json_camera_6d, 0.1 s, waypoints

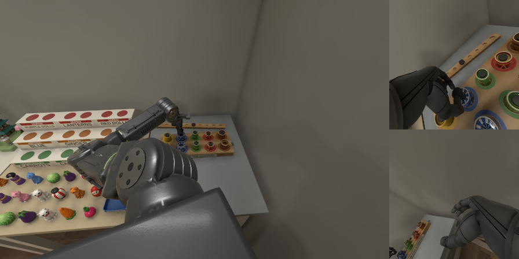R 242 341 336, -42 -52 74, 89 -8 45, 55, tips 12 6 104, 20 73 106, 6 73 105, -9 34 55, -18 32 50. L -71 4 766, 10 81 58, -7 58 -81, 10, tips 14 -23 91, 15 -54 92, 6 -37 54, -8 -35 48, -18 -35 43. Base. Head 69 44. Camera 627, 0 -72 -69
{"right": {"position": [0.242, 0.341, 0.336], "rotation": [0.172, -0.849, -0.499, 0.890, -0.084, 0.449], "gripper": 0.055, "thumb": [0.012, 0.006, 0.104], "index": [0.020, 0.073, 0.106], "middle": [0.006, 0.073, 0.105], "ring": [-0.009, 0.034, 0.055], "little": [-0.018, 0.032, 0.050]}, "left": {"position": [-0.071, 0.004, 0.766], "rotation": [0.993, -0.040, -0.112, -0.069, 0.582, -0.810], "gripper": 0.010, "thumb": [0.014, -0.023, 0.091], "index": [0.015, -0.054, 0.092], "middle": [0.006, -0.037, 0.054], "ring": [-0.008, -0.035, 0.048], "little": [-0.018, -0.035, 0.043]}, "base": [0.000, 0.000, 0.000], "head": [1.207, 0.765]}

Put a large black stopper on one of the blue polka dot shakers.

{"right": {"position": [0.243, 0.342, 0.336], "rotation": [0.172, -0.849, -0.499, 0.890, -0.084, 0.449], "gripper": 0.055, "thumb": [0.012, 0.005, 0.104], "index": [0.020, 0.073, 0.106], "middle": [0.005, 0.072, 0.105], "ring": [-0.009, 0.034, 0.055], "little": [-0.018, 0.032, 0.050]}, "left": {"position": [-0.073, 0.011, 0.775], "rotation": [0.988, -0.075, -0.133, -0.065, 0.583, -0.810], "gripper": 0.000, "thumb": [0.014, -0.026, 0.089], "index": [0.016, -0.049, 0.090], "middle": [0.006, -0.037, 0.055], "ring": [-0.008, -0.035, 0.050], "little": [-0.018, -0.034, 0.044]}, "base": [0.000, 0.000, 0.000], "head": [1.195, 0.767]}
